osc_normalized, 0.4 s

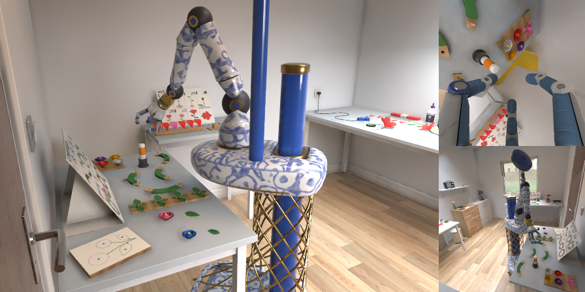R 532 -83 231, 72 -12 -68, 63 -28 72, 56, tips 0 -36 146, 31 18 146, -31 18 146. Base. Camera -292 1222 595, 31 -90 -30, -95 -33 0

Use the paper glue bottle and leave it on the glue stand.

[0.023, -0.196, -0.425, -0.152, 0.072, 0.054, 0.21, 0.000, 0.000, 0.000, 0.000, 0.000, 0.000, 0.000, 0.000, 0.000, 0.000, 0.000, 0.000]
